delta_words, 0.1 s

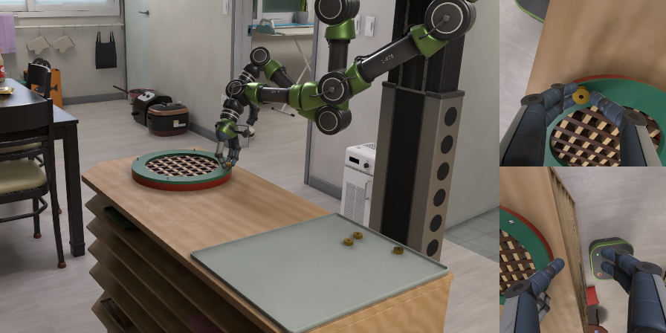R -11 547 2129, 0 100 -1, 84 1 55, 54, tips 0 -36 146, 12 35 146, -12 35 147. L -56 632 1909, 2 100 3, -55 4 -83, 16, tips 0 17 145, 12 -15 146, -12 -17 146. Base. Camera 1527, 1 32 95, 100 -3 0

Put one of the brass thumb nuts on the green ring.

R right 0 tipaway 0 open 1t500500500i500499500m500500500 L left 1 cw 1 close 15t500490497i500509497m500512496 B500500500
